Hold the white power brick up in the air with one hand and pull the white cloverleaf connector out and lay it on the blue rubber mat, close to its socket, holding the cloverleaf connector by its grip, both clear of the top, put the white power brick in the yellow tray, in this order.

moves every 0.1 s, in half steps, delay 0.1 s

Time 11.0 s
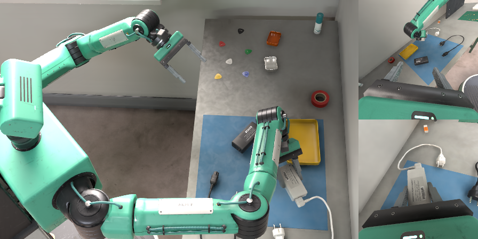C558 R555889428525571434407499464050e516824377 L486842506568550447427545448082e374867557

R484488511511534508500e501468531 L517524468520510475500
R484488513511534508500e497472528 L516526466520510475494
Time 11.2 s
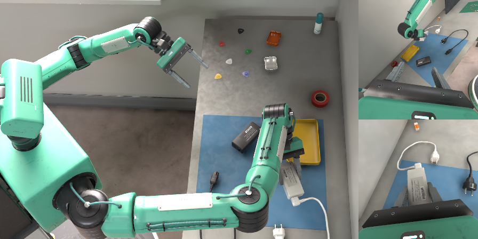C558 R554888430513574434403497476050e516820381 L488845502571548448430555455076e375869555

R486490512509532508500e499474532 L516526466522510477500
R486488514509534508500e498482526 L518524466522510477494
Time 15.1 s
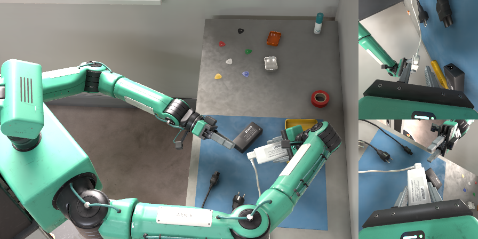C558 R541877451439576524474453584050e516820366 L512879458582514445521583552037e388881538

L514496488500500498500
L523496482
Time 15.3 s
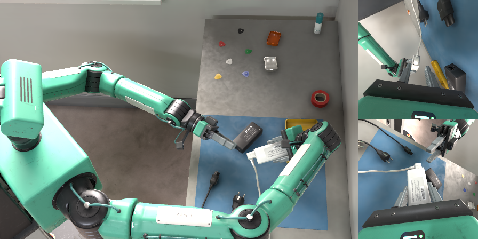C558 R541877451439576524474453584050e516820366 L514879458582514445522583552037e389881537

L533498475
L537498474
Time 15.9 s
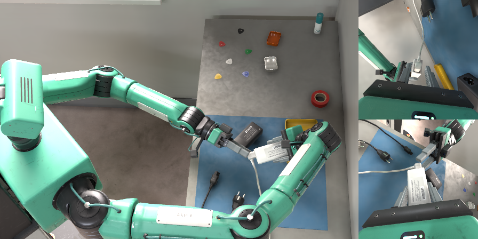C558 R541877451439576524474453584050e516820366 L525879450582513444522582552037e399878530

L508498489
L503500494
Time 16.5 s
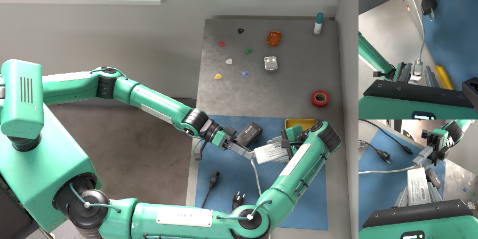C558 R541877451439576524474453584050e516820366 L528880448582513445522582552037e402877527

hold
hold
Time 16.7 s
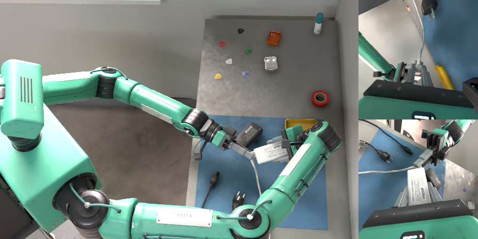C558 R541877451439576524474453584050e516820366 L528880448582513445522582552016e402877527

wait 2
L496498499
L494500499
L488500498
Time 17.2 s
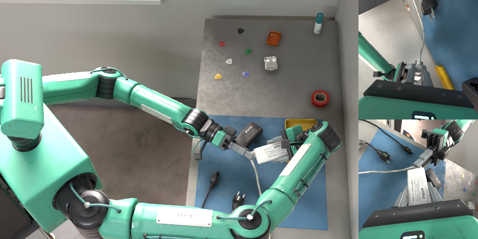C558 R541877451439576524474453585050e516820366 L528880448582513445522582552016e402877527

L484502497
L480502497
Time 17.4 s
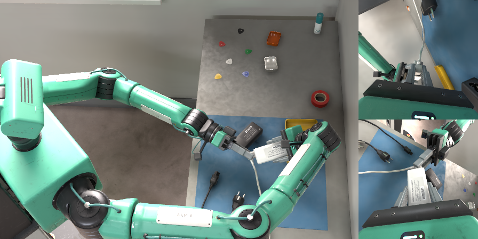C558 R541877451439576523474453584050e516820366 L527880448582513445522582552016e402878527

L474504498
L466508496
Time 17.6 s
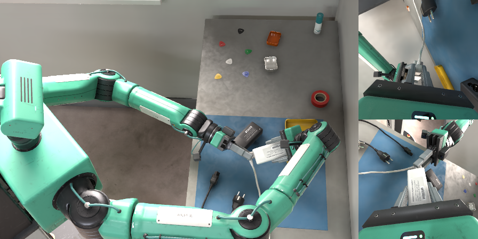C558 R540877451438575523474453584050e516820366 L527880448583513445522582552016e401879526

L462508496
L468506497
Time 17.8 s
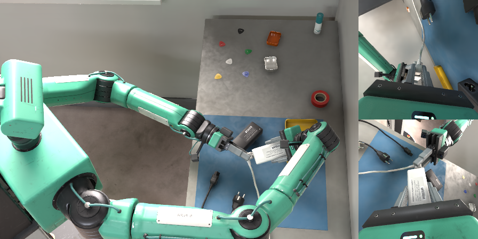C558 R541878451438575523474453585050e516820366 L524881448582513445522582552016e399882526

L480502497
L486502498
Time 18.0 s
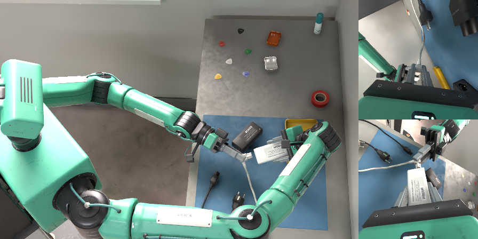C558 R541877451439576524475453585050e516820366 L521882447582513445522582552016e396884527

L490500498
hold
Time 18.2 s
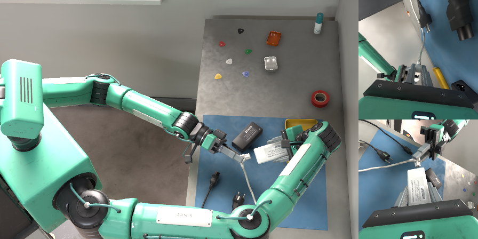C558 R541877451439576524475453585050e516820366 L519882447582513445522582552016e395885526

hold
L496498499
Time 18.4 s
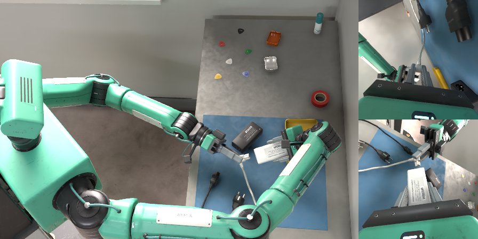C558 R541877451439576524475453585050e516820366 L519883447582513445522582552016e394886526

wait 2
R498498502500502500500
R499498504500506502500
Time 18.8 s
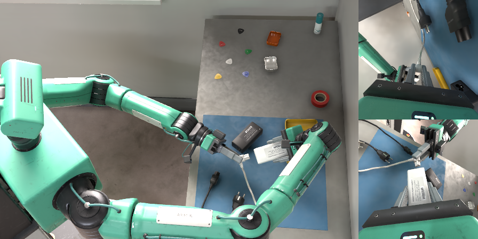C558 R541877451439576524475453585050e516820366 L519883447582513445522582552016e394886526

R503498507499514506500
R507500509499520508500 L498498502
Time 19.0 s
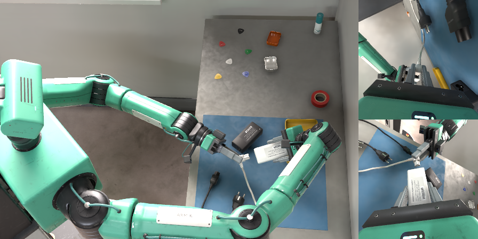C558 R542877451439575525477453585050e516820366 L519883447582513445522582552016e394886526

R510502514498526510500 L502498502497496504500
R511502516498530510500 L506498503492494509500
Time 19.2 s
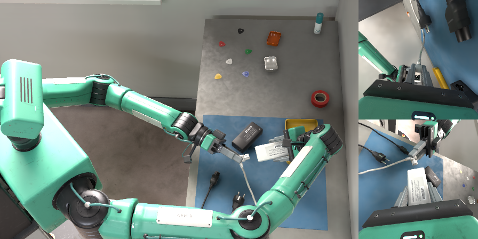C558 R543878452439573529485453587050e516821366 L519883447582513445522582552016e394885526

R513502516498532512500 L510500504487490514500
R513502516496534513500e501504506 L513502506483488517500
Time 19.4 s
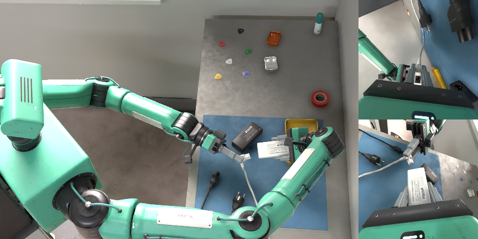C558 R544878454439571535497453588050e515822366 L520883448583515446518584550016e394887524

R513502518496534512500 L517504509481484519500
R515502519498534512500 L519502509478482521500
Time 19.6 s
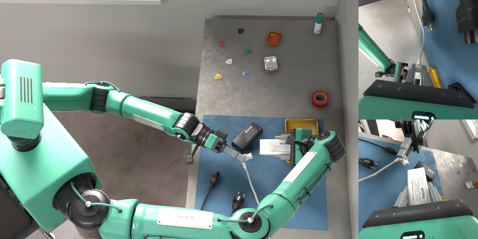C558 R546879456441569542511455589050e515823366 L522884448584517449510588546016e394890520

R513506516498532512500 L519504509478482523500
R515504517498532512500 L519504509478484523500
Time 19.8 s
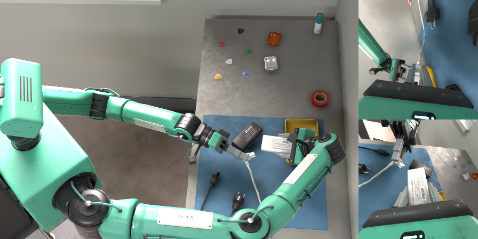C558 R548880458444567549524457587050e515824365 L524884449586520453499592538016e394893514

R515502517498532512500e499524496 L519504509478484521500
R513502516496534513500 L519504509478482521500
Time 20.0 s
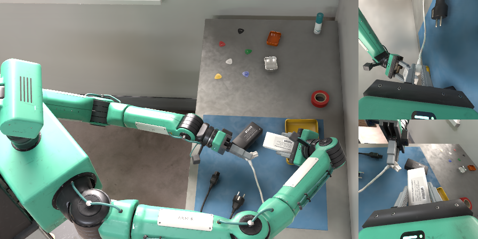C558 R550881460447565555537459584050e515825364 L527885450587524457489595530016e394895508

R513504516496534513500 L519504509478482523500
R515502517498534512500 L519502509478482523500
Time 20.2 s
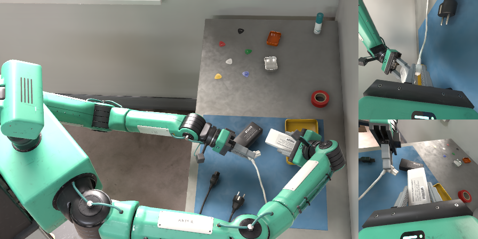C558 R552882462451563560550463579050e515827363 L529886451587528460479596521016e396897503

R516504515498532512500e495524493 L517504509478482523500
R516504515498532512500 L517504509478482523500e521486469
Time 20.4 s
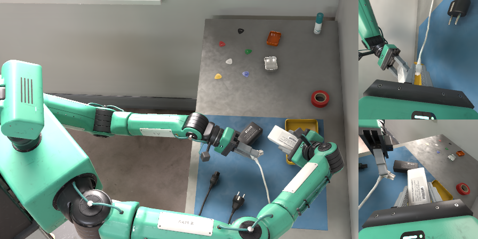C558 R554883464457561566561467572050e514828361 L532886452587532463469595510016e398897498

R516504515498534512500 L517504507480484523500e528478490
R516502515496532512500 L517504509480484523500e530474501
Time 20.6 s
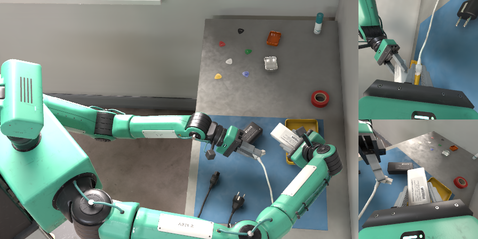C558 R556883465462560570571471564050e514830360 L534887453587537466461592500016e400896494

R514502513496526510500 L517504507478484523500e530472503
R511500510499522508500 L517504507478484521500e530470505
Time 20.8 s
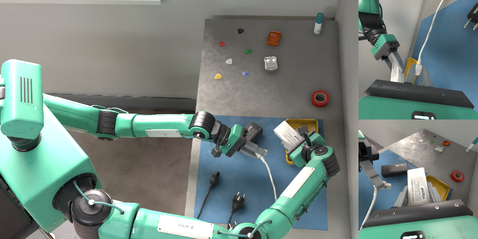C558 R558884467468560574580475554050e514830359 L536888454585542469453588490016e403893494

R505498507499514506500 L517504507478482521500e531468507
R502498502500508502500 L517502507478482523500e533466508
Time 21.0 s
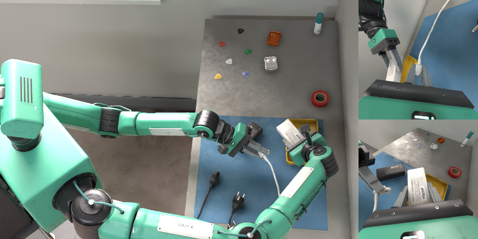C558 R560885468473559576585478547050e514830359 L538889455583547470447582479016e406890495

L517504509478484523500e533464508
L515504509478484523500e531462507
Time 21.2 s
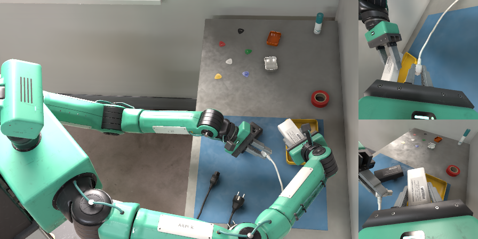C558 R560885469475559576587479545050e514830359 L541890455581551472442575469016e409887496

L513504506480484521500e531460507
L513506504483486519500e529462507
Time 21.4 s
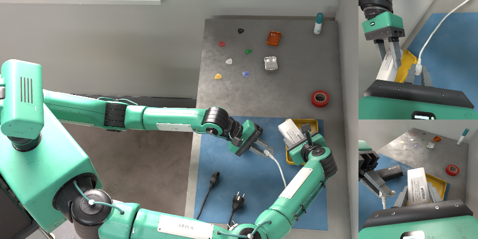C558 R561885469475559577587479544050e514830358 L543891456578556472438566459016e412883497

L509512506485488516500e522470504
L505516505488492510500e514482500
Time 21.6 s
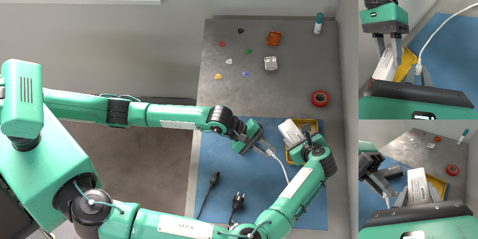C558 R561885469475559577587479544050e514830358 L545892457575560472435558451016e415879498

L502518502493496505500e510488504
L500516502e507490505
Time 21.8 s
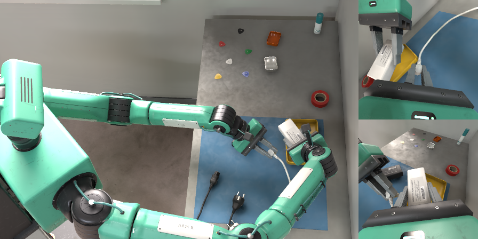C558 R561885469475559577587479544050e514830358 L546894457573562472435553446016e416878498

L498510502e505490507
L496504499500500500500e505490507
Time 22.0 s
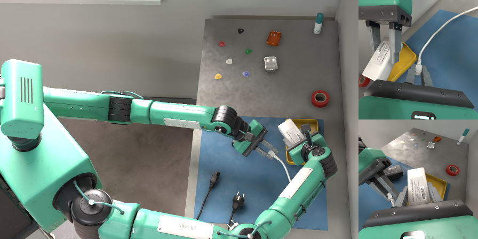C558 R561885469475559577587479544050e514830358 L546896458573562472435552445016e417877499

L496500499e506492503
hold
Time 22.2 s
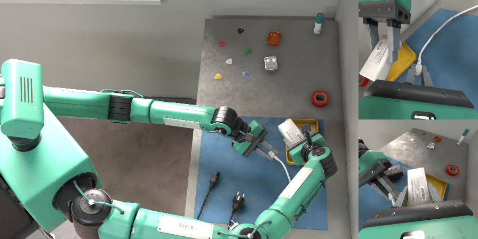C558 R561885469475559577587479544050e514830358 L546897457573562472435552445016e417876500

hold
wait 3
Le505492505
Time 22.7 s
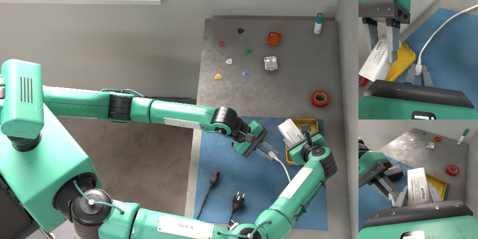C558 R561885469475559577587479544050e514830358 L546897457573563472434552445016e417876500

L496494499500500500510e506486511
L494492501500500500503e506486513
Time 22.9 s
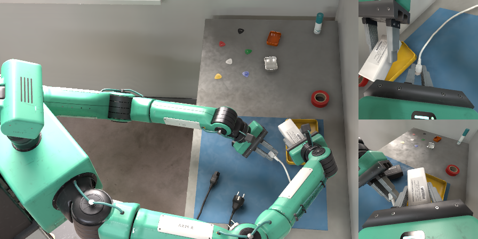C558 R561885469475559577587479544050e514830358 L546897457573562472434552445016e417875501

R498496502500502502500 L494492501498500500511e504488513
R499496504500506502500 L494492501e504488513
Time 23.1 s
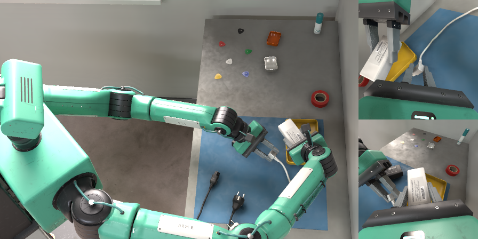C558 R561885469475559577587479545050e514830358 L546897457573563472434552445020e417874503

R505498505499512504500 L488488502500500500521e502492514
R509500506499520506500 L479486505
